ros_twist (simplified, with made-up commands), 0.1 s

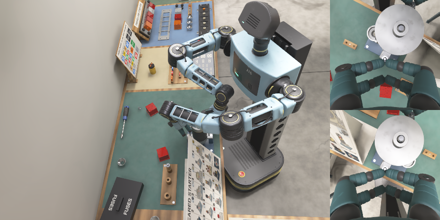R 324 37 957, 31 -1 -95, -5 -100 -1, 0, tips 19 -8 110, 19 9 110, -19 7 109, -19 -7 109. L 451 -16 957, -31 1 -95, 6 100 -1, 0, tips 19 8 110, 19 -9 110, -19 -7 109, -19 7 109. Base. Camera 696 677 2124, -14 -59 -80, -89 42 -16

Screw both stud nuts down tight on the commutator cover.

right_twist: {linear: {x: 0.007, y: 0.039, z: 0.004}, angular: {x: -0.02, y: 0.03, z: -2.12}}
right_gripper: {position: 0.000}
right_thumb: {thumb_x: 0.000, thumb_y: 0.008, thumb_z: -0.017}
right_index: {index_x: 0.000, index_y: -0.022, index_z: -0.018}
right_middle: {middle_x: 0.000, middle_y: -0.012, middle_z: -0.021}
right_ring: {ring_x: 0.000, ring_y: 0.014, ring_z: -0.021}
left_twist: {linear: {x: -0.011, y: -0.033, z: 0.001}, angular: {x: 0.00, y: -0.06, z: -2.09}}
left_gripper: {position: 0.000}
left_thumb: {thumb_x: 0.000, thumb_y: -0.007, thumb_z: -0.015}
left_index: {index_x: 0.000, index_y: 0.008, index_z: -0.016}
left_middle: {middle_x: 0.000, middle_y: 0.001, middle_z: -0.013}
left_ring: {ring_x: 0.000, ring_y: -0.002, ring_z: -0.013}
cmd_vel: {linear: {x: 0.000, y: 0.000}, angular: {z: 0.00}}
